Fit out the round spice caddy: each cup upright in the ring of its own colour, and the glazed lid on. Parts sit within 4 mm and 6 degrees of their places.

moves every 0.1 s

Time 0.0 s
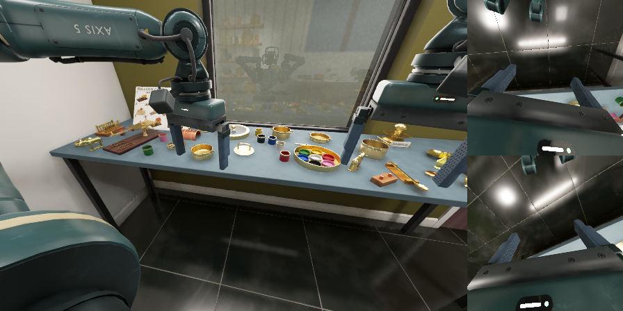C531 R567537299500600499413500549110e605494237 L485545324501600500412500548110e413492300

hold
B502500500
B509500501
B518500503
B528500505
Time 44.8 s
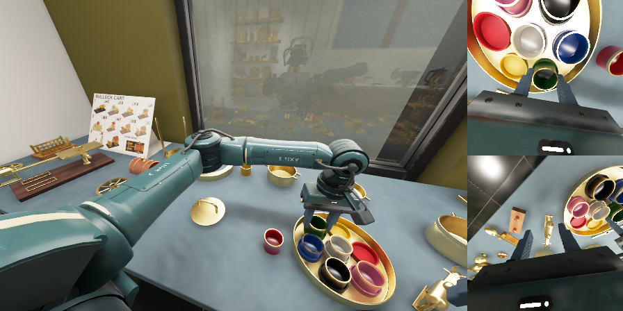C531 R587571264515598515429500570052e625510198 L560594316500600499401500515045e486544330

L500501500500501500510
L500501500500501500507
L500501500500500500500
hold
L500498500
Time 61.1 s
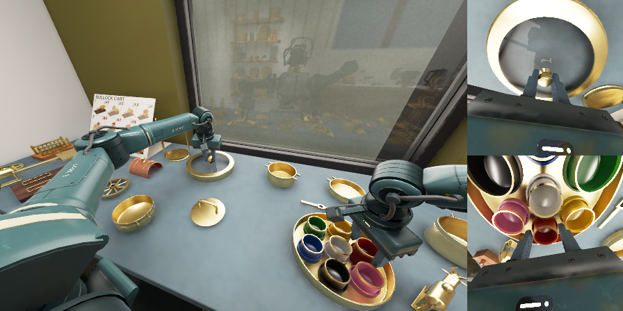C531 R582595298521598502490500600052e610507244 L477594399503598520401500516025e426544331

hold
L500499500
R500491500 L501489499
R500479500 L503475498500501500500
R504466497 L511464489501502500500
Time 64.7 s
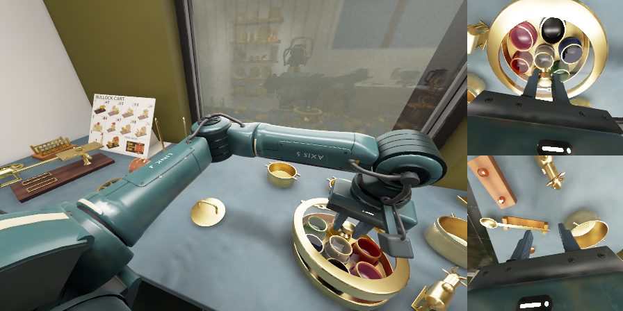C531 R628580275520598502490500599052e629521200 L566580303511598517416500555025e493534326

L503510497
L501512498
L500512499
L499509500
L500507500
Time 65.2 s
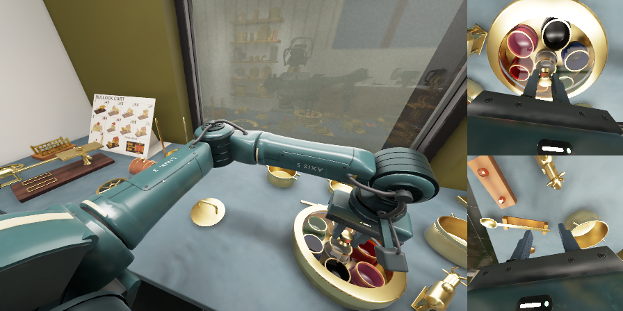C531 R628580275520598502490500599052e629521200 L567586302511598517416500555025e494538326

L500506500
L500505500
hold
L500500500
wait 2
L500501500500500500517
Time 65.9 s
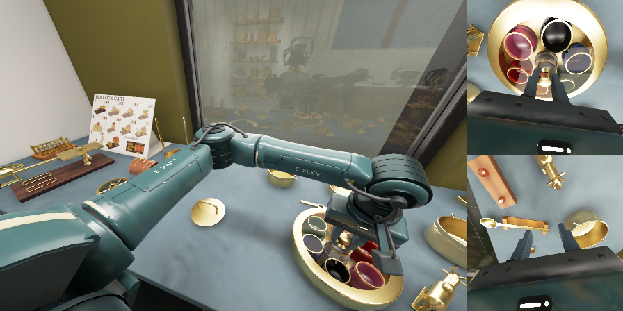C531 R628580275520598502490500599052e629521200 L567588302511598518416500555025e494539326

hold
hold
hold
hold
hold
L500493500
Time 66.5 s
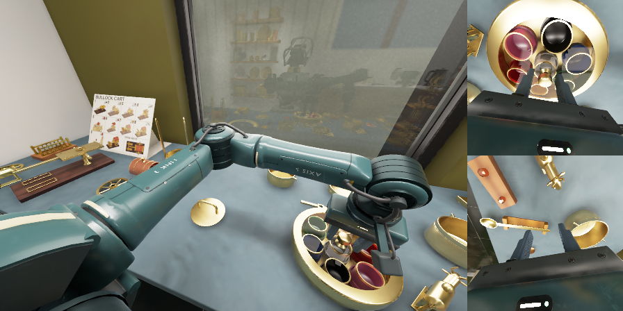C531 R628580275520598502490500599052e629521200 L567589302511598518416500555042e494539326

L500481500
L497469495
L491459487
L488460482
L488469482
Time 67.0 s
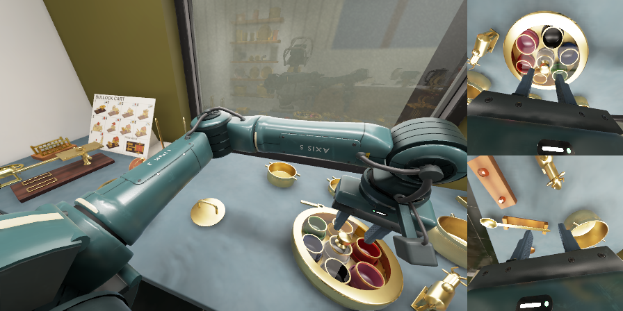C531 R628580275520598502490500599052e629521200 L564572297512598517416500555042e493530326

L491482487
L496492494
hold
hold
L500501500
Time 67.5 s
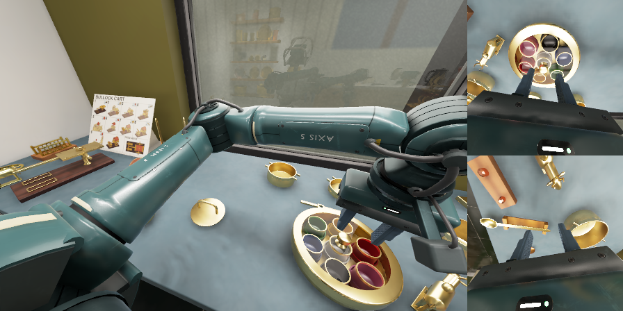C531 R628580275520598502490500599052e629521200 L561567294511598517416500555042e493527325

hold
hold
hold
hold
hold
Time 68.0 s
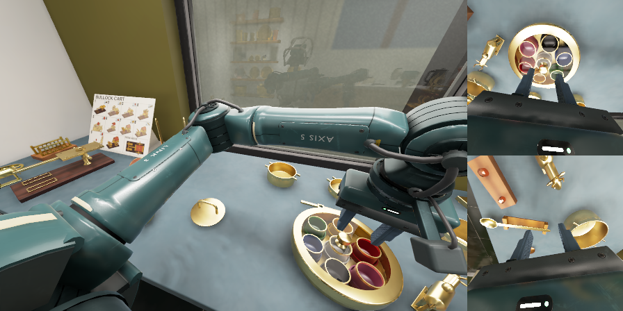C531 R628580275520598502490500599052e629521200 L561567294511598517416500555042e493527325

done
